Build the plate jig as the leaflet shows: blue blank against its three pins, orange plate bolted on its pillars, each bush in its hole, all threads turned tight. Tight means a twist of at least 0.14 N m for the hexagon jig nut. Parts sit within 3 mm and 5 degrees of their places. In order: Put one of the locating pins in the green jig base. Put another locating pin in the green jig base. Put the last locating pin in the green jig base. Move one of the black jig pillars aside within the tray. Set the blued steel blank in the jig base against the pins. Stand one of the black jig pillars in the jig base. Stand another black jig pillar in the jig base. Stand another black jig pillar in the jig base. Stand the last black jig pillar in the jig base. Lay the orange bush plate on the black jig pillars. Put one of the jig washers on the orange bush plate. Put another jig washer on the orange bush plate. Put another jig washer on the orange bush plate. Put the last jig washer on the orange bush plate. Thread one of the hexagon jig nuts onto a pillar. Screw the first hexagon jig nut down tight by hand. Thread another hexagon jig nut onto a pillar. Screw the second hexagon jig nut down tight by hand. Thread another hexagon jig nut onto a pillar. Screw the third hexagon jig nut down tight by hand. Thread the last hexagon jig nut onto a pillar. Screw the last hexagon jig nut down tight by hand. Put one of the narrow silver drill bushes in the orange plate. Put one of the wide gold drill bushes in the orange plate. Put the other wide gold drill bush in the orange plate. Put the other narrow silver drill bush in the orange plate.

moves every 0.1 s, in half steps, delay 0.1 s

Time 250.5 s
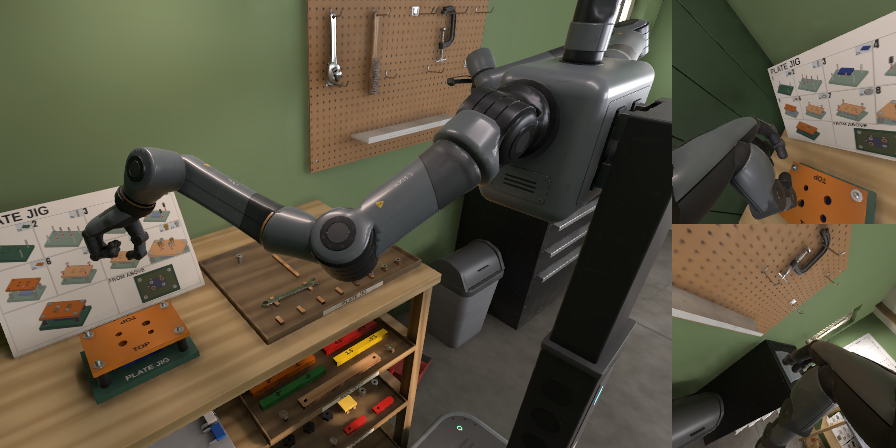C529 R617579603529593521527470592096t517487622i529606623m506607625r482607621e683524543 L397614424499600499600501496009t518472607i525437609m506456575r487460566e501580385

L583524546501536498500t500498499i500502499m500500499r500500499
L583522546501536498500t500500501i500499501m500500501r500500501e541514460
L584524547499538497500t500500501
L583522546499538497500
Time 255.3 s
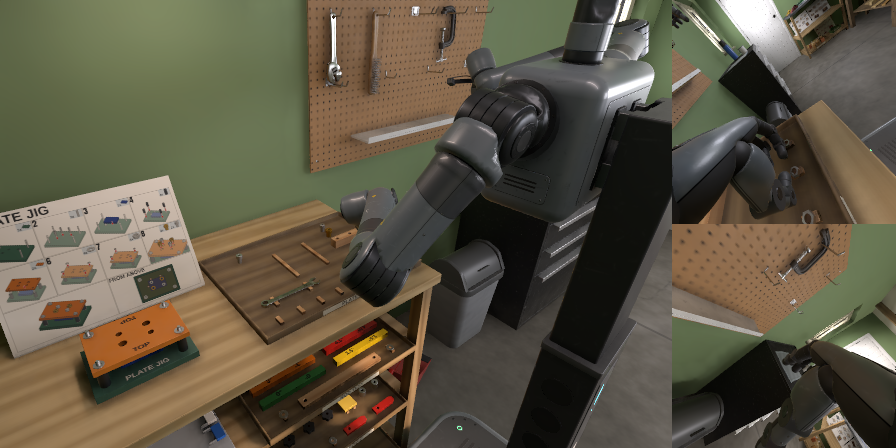C529 R617579603529593521527470592096t517487622i529606623m506607625r482607621e683524543 L533661496500600500429500430008t517471608i525437609m506456575r487460566e514598393

L501512496
L499512497
L499512497
L500510500
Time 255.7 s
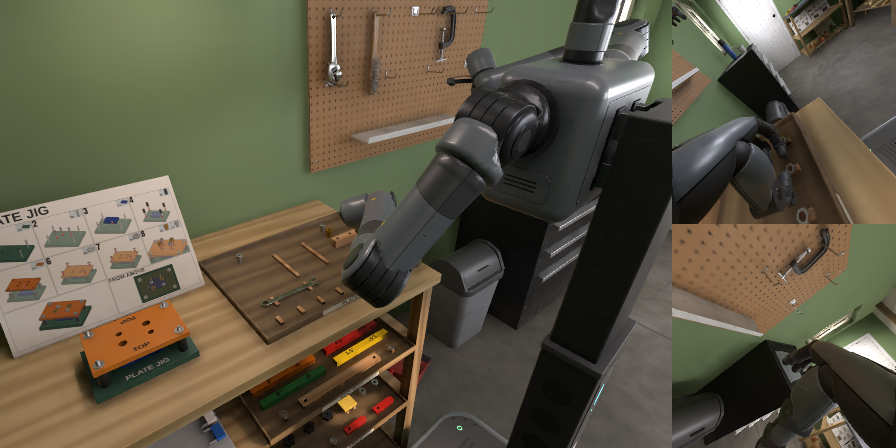C529 R617579603529593521527470592096t517487622i529606623m506607625r482607621e683524543 L533664495500600500429500430008t517471608i525437609m506456575r487460566e514598393

L500512500501500498500
L500512500
L501510498
L501508498
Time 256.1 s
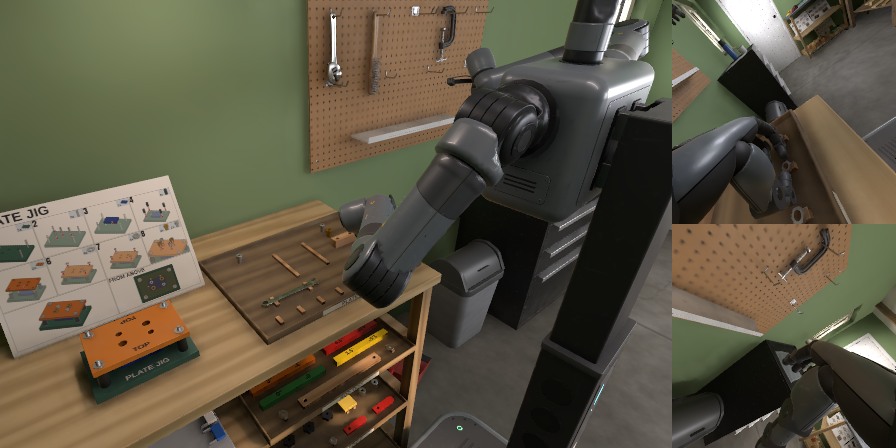C529 R617579603529593521527470592096t517487622i529606623m506607625r482607621e683524543 L533666495500600501429501430008t517471608i525437609m506456575r487460566e515598393

L498506499
L500504500
hold
L500500500
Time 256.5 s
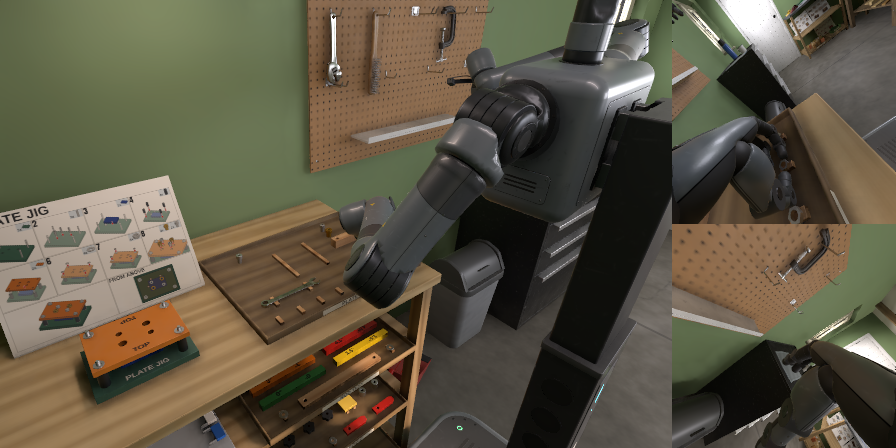C529 R617579603529593521527470592096t517487622i529606623m506607625r482607621e683524543 L533668495500600500429501430008t517471608i525437609m506456575r487460566e515599393

Lt500499500i500501500
Lt500495500i500505500
hold
Li500505500
Lt500502500i500501500
